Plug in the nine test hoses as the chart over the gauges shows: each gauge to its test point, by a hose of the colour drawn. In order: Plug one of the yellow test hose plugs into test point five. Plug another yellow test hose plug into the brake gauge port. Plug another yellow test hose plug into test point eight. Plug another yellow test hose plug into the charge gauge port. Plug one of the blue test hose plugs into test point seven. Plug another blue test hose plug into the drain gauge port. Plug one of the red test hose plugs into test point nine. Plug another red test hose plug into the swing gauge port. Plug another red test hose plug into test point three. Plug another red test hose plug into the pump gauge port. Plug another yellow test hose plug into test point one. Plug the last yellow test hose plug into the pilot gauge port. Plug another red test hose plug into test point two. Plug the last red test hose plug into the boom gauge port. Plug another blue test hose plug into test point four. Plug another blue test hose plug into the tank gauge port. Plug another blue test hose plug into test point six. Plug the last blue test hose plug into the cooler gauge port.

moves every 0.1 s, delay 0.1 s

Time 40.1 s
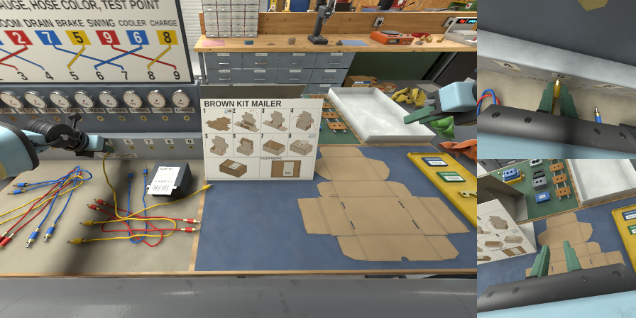C547 R609556341501582558600500499027e640545248 L370612376501583556600500499014e365544272 E500547

hold
L500499509
L500500506
L500500504
L500500503
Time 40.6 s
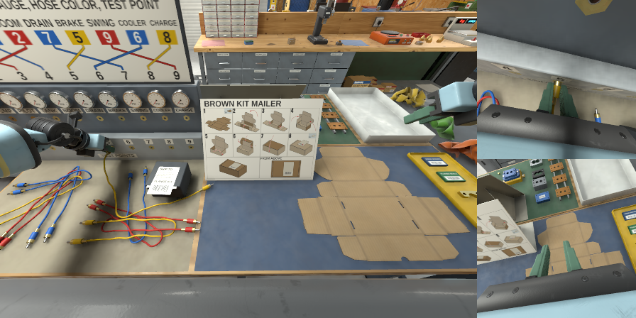C547 R609556341501582558600500499027e640545248 L370612376500583555600500500014e365544272 E500547

hold
hold
hold
L501500500
L501500498
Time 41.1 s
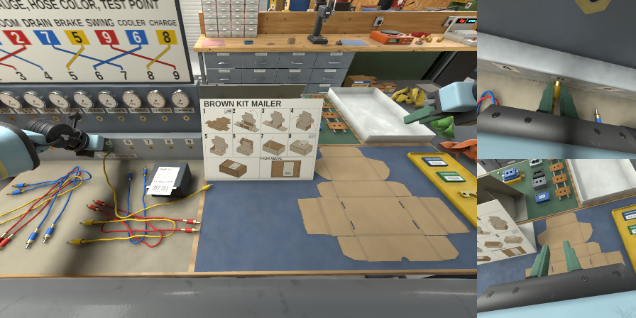C547 R609556341501582558600500499027e640545247 L370612375500583556600500500014e365544271 E500547

L501500499500500500500
L501499500499500500513
L501499501
hold
hold
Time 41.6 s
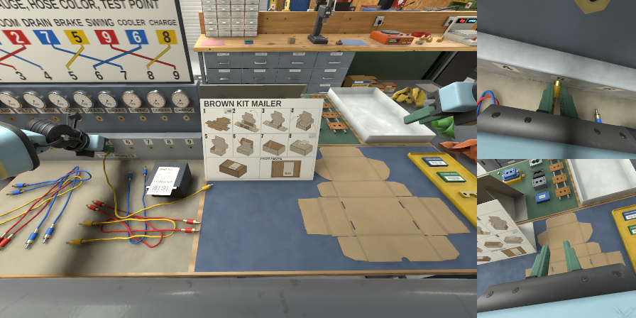C547 R609557341501582558600500499027e640545247 L370612375500583556600500500014e365544271 E500547

hold
hold
hold
hold
hold
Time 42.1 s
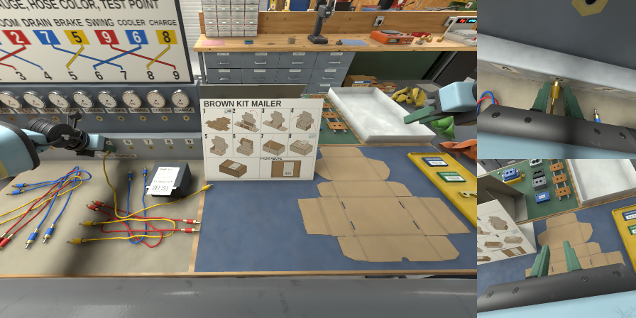C547 R609557341501582558600500499027e640545247 L371612375500583556600500500027e365544271 E500547

hold
hold
hold
hold
hold
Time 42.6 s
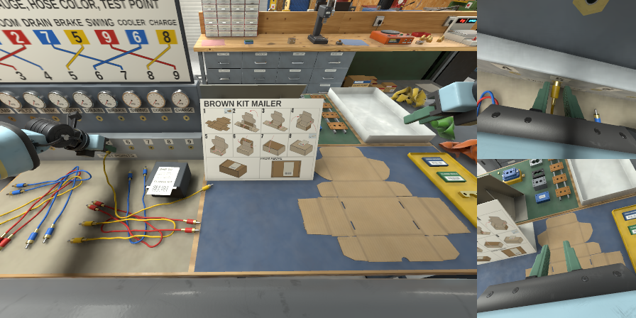C547 R609557341501582558600500499027e640545247 L370612375500583556600500500027e365544271 E500547

hold
hold
hold
hold
hold
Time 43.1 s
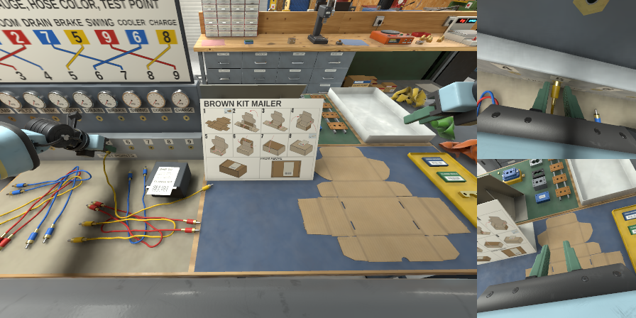C547 R609557341501582558600500499027e640545247 L370612375500583556600500500027e365544271 E500547

hold
hold
hold
hold
hold
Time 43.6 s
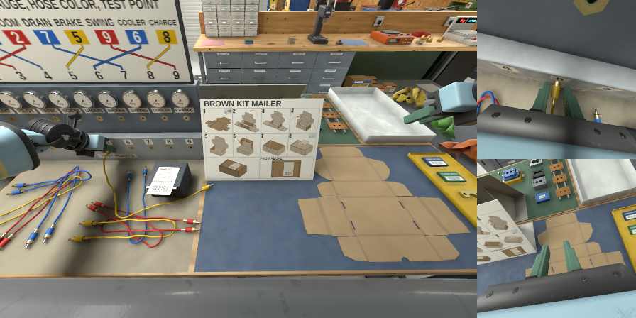C547 R609557341501582558600500499027e640545247 L370612375500583556600500500027e365544271 E500547

hold
hold
hold
hold
hold
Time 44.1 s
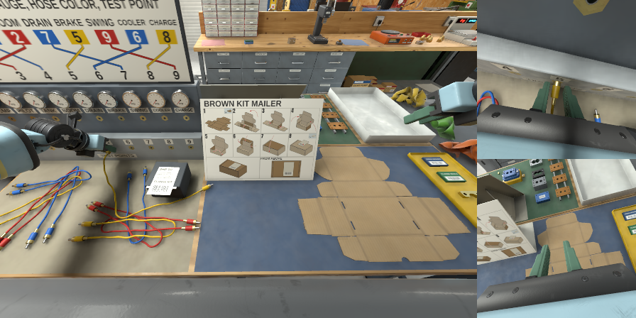C547 R609557341501582558600500499027e640545247 L370612375500583556600500500027e365544271 E500547

hold
hold
hold
hold
hold
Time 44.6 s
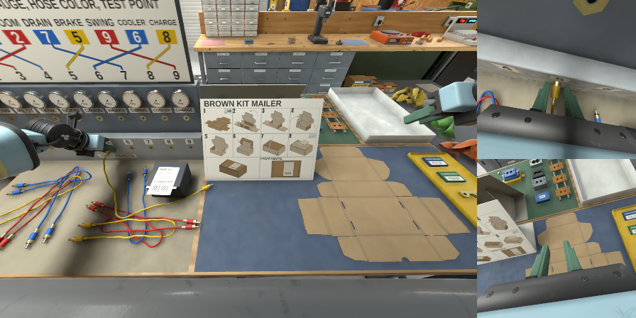C547 R609557341501582558600500499027e640545247 L370612375500583556600500500027e365544271 E500547

hold
hold
hold
hold
hold
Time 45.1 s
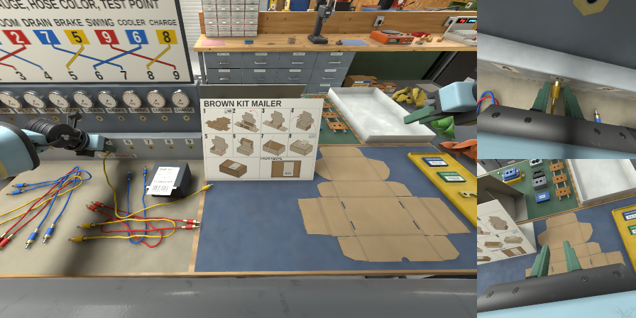C547 R609557341501582558600500499027e640545247 L370612375500583556600500500027e365544271 E500547

hold
hold
hold
hold
hold
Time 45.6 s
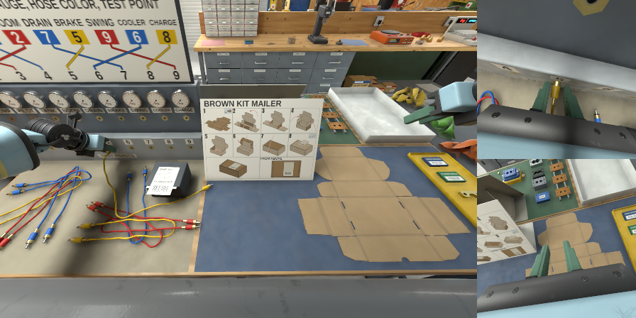C547 R609557341501582558600500499027e640545247 L370612375500583556600500500027e365544271 E500547

hold
hold
hold
hold
hold
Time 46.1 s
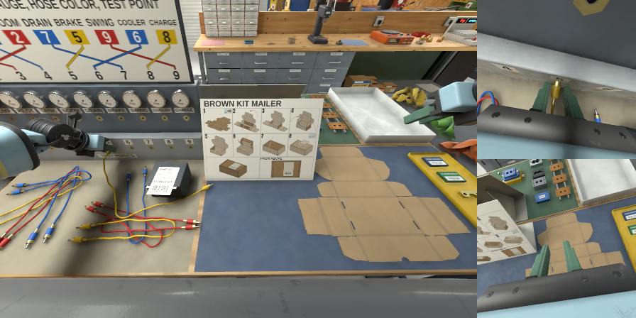C547 R609557341501582558600500499027e640545247 L370612375500583556600500500027e365544271 E500547

hold
hold
hold
hold
hold
